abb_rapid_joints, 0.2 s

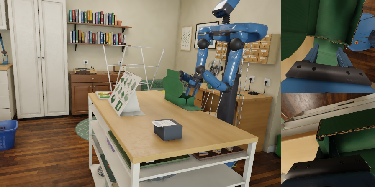R joints -19 -1 112 -5 -97 19, 453 -104 850, 25 0 -97, 2 100 0, 13. L joints -2 2 123 13 -114 98, 451 158 929, 18 -21 -96, -98 -2 -18, 60. Torso joints 688. Base. Camera 1487 1576 1309, -38 -90 -22, -93 38 5
T_ROB_R: MoveAbsJ [-19.5,-1.3,111.8,-4.9,-97.1,19.4], vmax, fine, tool0;
T_ROB_R: g_MoveTo 13.0;
T_ROB_L: MoveAbsJ [-1.6,2.2,122.7,13.2,-113.6,98.2], vmax, fine, tool0;
T_ROB_L: g_MoveTo 59.9;
Set_torso [688.3];
Set_base [0.0,0.0,0.0];

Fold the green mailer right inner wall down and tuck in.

T_ROB_R: MoveAbsJ [-19.2,-1.3,110.4,-4.6,-96.1,19.8], vmax, fine, tool0;
T_ROB_R: g_MoveTo 3.3;
T_ROB_L: MoveAbsJ [15.3,-3.0,124.3,29.9,-113.0,95.1], vmax, fine, tool0;
T_ROB_L: g_MoveTo 62.1;
Set_base [0.0,-0.1,0.0];
